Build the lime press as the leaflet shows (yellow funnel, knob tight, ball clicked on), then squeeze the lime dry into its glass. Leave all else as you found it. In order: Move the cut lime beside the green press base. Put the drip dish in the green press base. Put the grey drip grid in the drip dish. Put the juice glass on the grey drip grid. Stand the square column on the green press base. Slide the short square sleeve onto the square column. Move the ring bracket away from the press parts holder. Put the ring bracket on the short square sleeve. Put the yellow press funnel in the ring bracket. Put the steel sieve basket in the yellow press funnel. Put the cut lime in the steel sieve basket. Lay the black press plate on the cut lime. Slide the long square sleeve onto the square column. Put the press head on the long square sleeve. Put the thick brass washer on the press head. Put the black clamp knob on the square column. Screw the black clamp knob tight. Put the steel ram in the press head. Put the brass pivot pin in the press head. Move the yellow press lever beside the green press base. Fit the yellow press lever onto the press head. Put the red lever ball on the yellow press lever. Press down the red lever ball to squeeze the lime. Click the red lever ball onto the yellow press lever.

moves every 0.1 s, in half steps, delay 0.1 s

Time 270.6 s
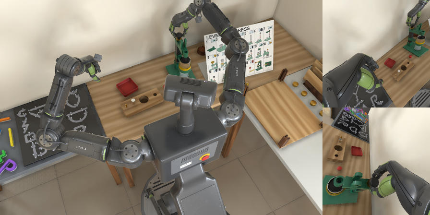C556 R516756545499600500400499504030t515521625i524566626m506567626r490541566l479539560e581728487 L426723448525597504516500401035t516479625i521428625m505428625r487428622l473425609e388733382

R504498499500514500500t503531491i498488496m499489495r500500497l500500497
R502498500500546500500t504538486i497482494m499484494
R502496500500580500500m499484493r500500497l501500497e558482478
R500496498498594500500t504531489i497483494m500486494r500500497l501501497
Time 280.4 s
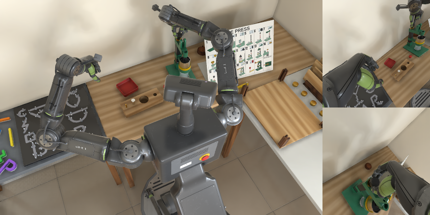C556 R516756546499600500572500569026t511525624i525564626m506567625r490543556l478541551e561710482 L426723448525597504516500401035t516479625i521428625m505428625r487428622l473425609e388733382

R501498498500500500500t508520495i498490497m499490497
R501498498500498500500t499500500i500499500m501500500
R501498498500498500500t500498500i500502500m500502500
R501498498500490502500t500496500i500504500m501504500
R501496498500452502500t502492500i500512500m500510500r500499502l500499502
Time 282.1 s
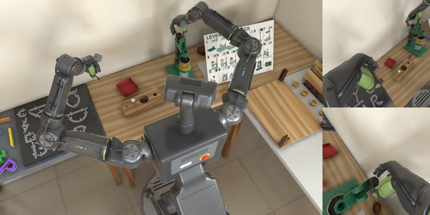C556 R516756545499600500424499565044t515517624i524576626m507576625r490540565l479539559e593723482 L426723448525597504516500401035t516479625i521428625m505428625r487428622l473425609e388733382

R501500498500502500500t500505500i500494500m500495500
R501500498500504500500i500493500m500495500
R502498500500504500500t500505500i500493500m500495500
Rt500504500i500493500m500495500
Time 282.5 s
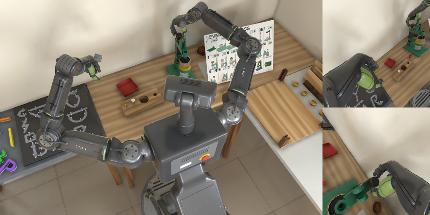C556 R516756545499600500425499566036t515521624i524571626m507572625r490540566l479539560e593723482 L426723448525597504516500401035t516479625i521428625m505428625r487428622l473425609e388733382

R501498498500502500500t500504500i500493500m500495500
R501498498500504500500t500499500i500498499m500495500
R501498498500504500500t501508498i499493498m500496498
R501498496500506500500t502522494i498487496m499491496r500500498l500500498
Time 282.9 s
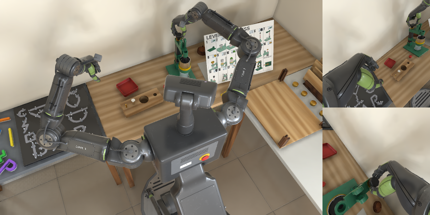C556 R516756545499600500426499567030t515522625i524567627m507568626r490540566l479539560e593723482 L426723448525597504516500401035t516479625i521428625m505428625r487428622l473425609e388733382

R501498498500526500500t504534488i498481494m499486494r500500497
R501496498500556500500t505536486i497480493m499484493l501500497
R500496498500574500500i497480493r500500497e482462492
R500496498498578500500t509531489i496482494m500486494r500500497l501501497
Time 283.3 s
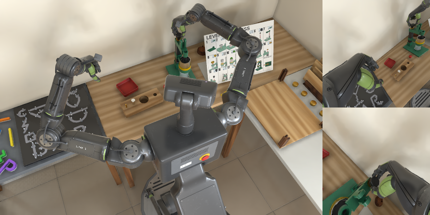C556 R516756545499600500443500582025t511525624i525565626m506566625r490540563l479539557e593720481 L426723448525597504516500401035t516479625i521428625m505428625r487428622l473425609e388733382

R500496500500558502500t514534487i496482493m499484493
R502496500500526500500t519534488i496484494m499482493r500500497l500500498
R503494497500508500500t523534487l500500498
Rt525535487r500501497l500500498
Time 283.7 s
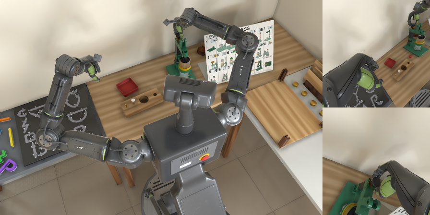C556 R516756545499600501478499598023t501527622i524561625m507567625r490540560l479540554e588715481 L426723448525597504516500401035t516479625i521428625m505428625r487428622l473425609e388733382

hold
Rt527535486i496484494m498481492l500501498
hold
Rt527535486r500501499
Rt524535486m498482492
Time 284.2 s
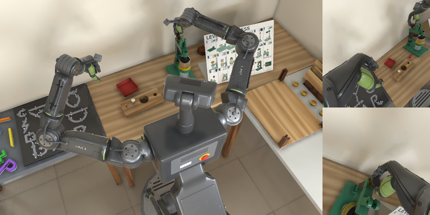C556 R516756545499600501478499598023t502527623i525562625m507567625r490541557l478541551e588715481 L426723448525597504516500401035t516479625i521428625m505428625r487428622l473425609e388733382

Rt514517497i498492498m499491497
R503494497t500499500i500501500m501500500r500499501
Rt500497500i500502500m501502500
Rt500496500i500504500m500504500
Rt505491500i500512499m499511499r500500502l500499502
R500496498t509492501i500513499m499509500r500498503l500499505
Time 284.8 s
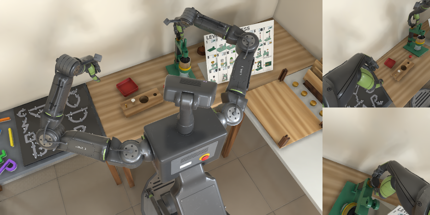C556 R516756545499600501479499598029t502524623i525565626m508570625r490541557l478541551e588715480 L426723448525597504516500401035t516479625i521428625m505428625r487428622l473425609e388733382

R500482500t510496501i498509499m499503500r500499506
R501458498t507500501i498502500
R501448496t504501501l500500502
R501452498t503501501m500499500r500500502e486478493
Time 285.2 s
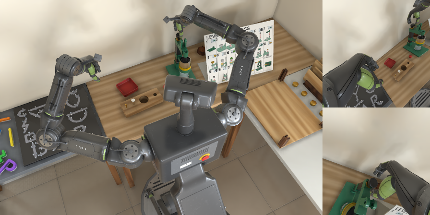C556 R516752545499600500480499598044t512517624i524577625m506577625r491539563l478540556e587713480 L426723448525597504516500401035t516479625i521428625m505428625r487428622l473425609e388733382

R501468498l500500502
Rr500500502
Rl501500502
hold
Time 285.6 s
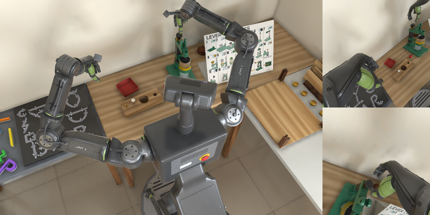C556 R516745545499600501480499598043t515518625i523576625m506576625r491540565l478540558e586710479 L426723448525597504516500401035t516479625i521428625m505428625r487428622l473425609e388733382

Rt500502499m500499500
R490506484498500500500t500505499i500499500m500498500
R473516463499500502500t501516497i500493499m500493498r500501498l500500499
R458528444499500506500t501505499i500498500m500497499r500501500l500499500
R449534434497500507500t501516496i499491499m500492498r499501498l500500498
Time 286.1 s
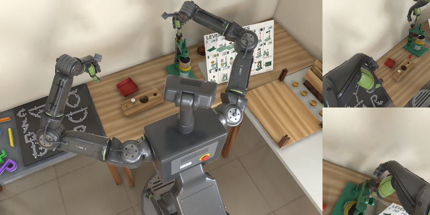C556 R513747541498600500480500598034t515524623i523574625m506573625r491540566l479539559e586710479 L426723448525597504516500401035t516479625i521428625m505428625r487428622l473425609e388733382

R447536430497500507500t499492502i500501501m500502502r499500501l500500501e488496503
R444536429497498507500e484494502
R444538429497498507500e479496505
R447540430497500507500m500501500r500500501e473500506
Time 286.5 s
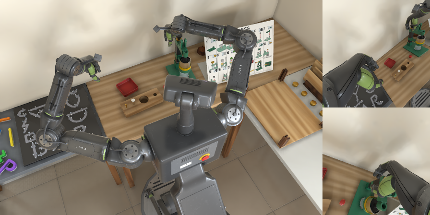C556 R501755527493600499479500598030t515526624i523571625m506571625r490540565l479539559e584710479 L426723448525597504516500401035t516479625i521428625m505428625r487428622l473425609e388733382

R447542430498500509500e469500507
R447544432497500507500
R447546434497498507500
R450548436497498507500
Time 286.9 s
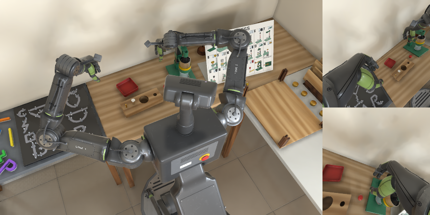C556 R489765511488599497479500598036t514521625i523572625m506572625r490540566l479539560e577710481 L426723448525597504516500401035t516479625i521428625m505428625r487428622l473425609e388733382

R450550436497500507500
R452554437497500507500e444508507
R452556437497500507500
R453556439499500506500
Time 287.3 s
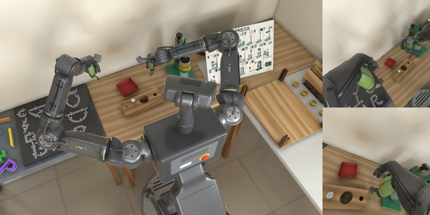C556 R477777497483598495479501598036t514521625i523572625m506572625r490540566l479539560e566712483 L426723448525597504516500401035t516479625i521428625m505428625r487428622l473425609e388733382

R453556439499500506500
R455558439497498507500
R456556443497498507500e434528499
R458552446497500507500e433526493
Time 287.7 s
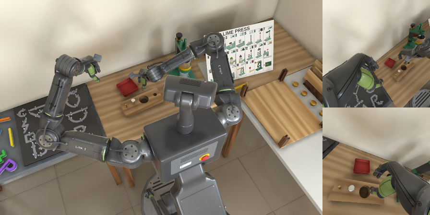C556 R466790483479598494478501598036t514521625i523572625m506572625r490540566l479539560e551717484 L426723448525597504516500401035t516479625i521428625m505428625r487428622l473425609e388733382

R467540454
R478528468499500504500
R490514482
R499504494
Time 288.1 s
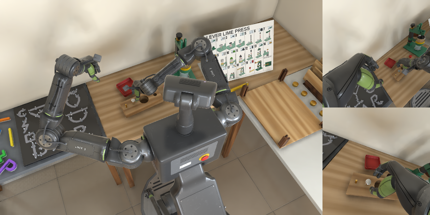C556 R458799473475597493478502598036t514521625i523572625m506572625r490540566l479539560e540723483 L426723448525597504516500401035t516479625i521428625m505428625r487428622l473425609e388733382

hold
hold
hold
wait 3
R504496501
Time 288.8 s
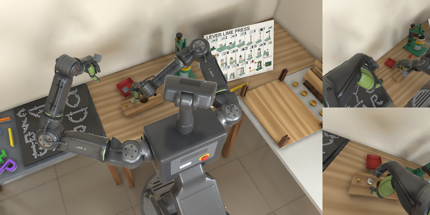C556 R457800473475597493478502598036t514521625i523572625m506572625r490540566l479539560e539723483 L426723448525597504516500401035t516479625i521428625m505428625r487428622l473425609e388733382

hold
hold
R502502500t501503500i500499500m500499500
R500516500t501507500i500495500m500495500
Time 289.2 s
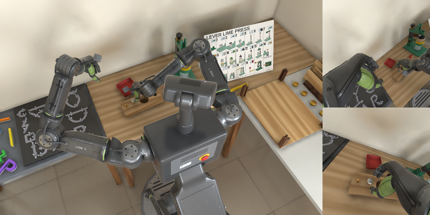C556 R457800473475597493478502598036t514521625i523572625m506572625r490540566l479539560e539723483 L426723448525597504516500401035t516479625i521428625m505428625r487428622l473425609e388733382

R496530499
R493536497t500506500i500495500m500495500
R493534497502498501500t500505500i500495500m500495500
R495528497t500504500i500495500m500495500e485516497
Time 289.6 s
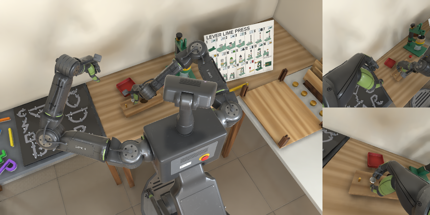C556 R456807473475597493478502597023t515529625i523567626m506566625r490540566l479539560e537727484 L426723448525597504516500401035t516479625i521428625m505428625r487428622l473425609e388733382

R497518497t500504500i500494500m500495500
R500508498t500505500i500494500m500495500
Rt499505500i500494500m500495500
Rt500505500i500494500m500495500
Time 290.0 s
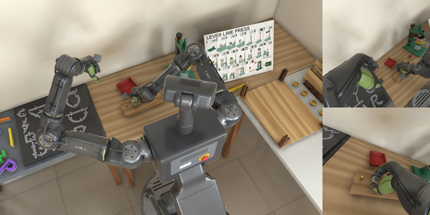C556 R455811472475596493477501597011t515534625i524560626m506560625r490540566l479539560e535730483 L426723448525597504516500401035t516479625i521428625m505428625r487428622l473425609e388733382

Rt500500499i500499500m500495500
Rt500500499m500495500
Rt500503499i499496498m500499499
Rt501512497i499492498m500497498r500500499l500500499
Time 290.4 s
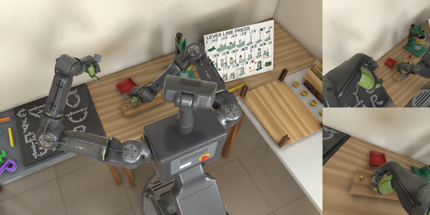C556 R455811473475596493477501597008t515534624i524559626m506555626r490540566l479539560e535730483 L426723448525597504516500401035t516479625i521428625m505428625r487428622l473425609e388733382

Rt502518495i498490497m500495497r500500497l501500497
Ri498490497m499494497
Rt502515495i498489496m499493496r500500497
Rr500500497l501500497
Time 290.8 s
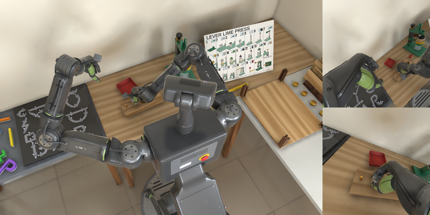C556 R455811473475597493477501597004t514538624i524558626m506555625r490540564l479539557e535730483 L426723448525597504516500401035t516479625i521428625m505428625r487428622l473425609e388733382

Ri498488496m500494497
R501482498t503515495m500497499r500500497
R504454499t504515495i497487496m500501501r500501497l500500498
R509434504498504500500t504515494i496487495l500500498
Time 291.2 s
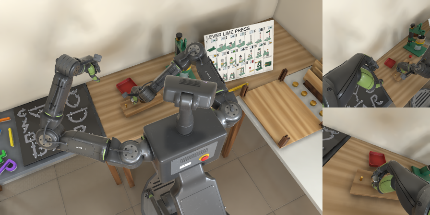C556 R455808472475597493477501597000t514539624i525558626m506550622r490540560l479539555e535729483 L426723448525597504516500401035t516479625i521428625m505428625r487428622l473425609e388733382

R519428510500508500500i496486495r500501497l500500498e526452496
R540430521500514500500t504516494i496485494m501500500l500501498e541452499
R560434535500520500500t504518493i496484494m500499500r500501498e558458503
R575440546500526500500t505519493l500501499e569464504
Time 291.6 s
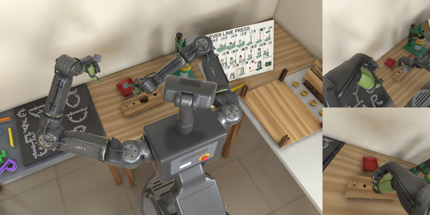C556 R461793476474596495485501599000t514539623i525558626m506550623r490541557l479540552e541720483 L426723448525597504516500401035t516479625i521428625m505428625r487428622l473425609e388733382

R577442549500528502500r500501499l500501499e570468500
R577442548500530502500i497483493r499501499e569470496
R575442546500530500500e567474495
R575440548500528500500e568476490
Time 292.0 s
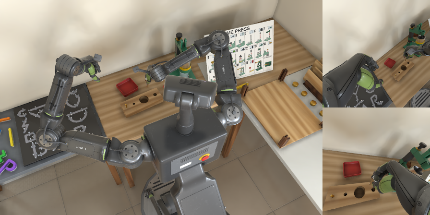C556 R477781488473596501507501600000t514540623i525558626m505550623r490542556l478541551e557713483 L426723448525597504516500401035t516479625i521428625m505428625r487428622l473425609e388733382

R577442548500528500500t505518493i495484494m500496498r500501500l500501500e567480488
R577442548502528500500e562482485
R576442550502528500500e558484484
R576442550500530500500e556488483
